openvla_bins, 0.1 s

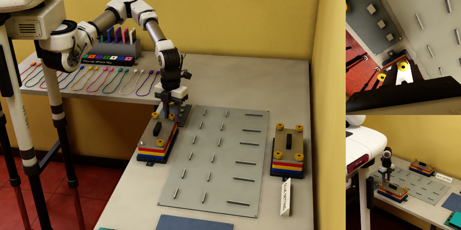R -3 4 1673, 3 86 50, 85 24 -47, 32. Base. Camera 929, -4 -86 -51

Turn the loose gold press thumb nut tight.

128 128 128 127 120 124 1 128 128 128
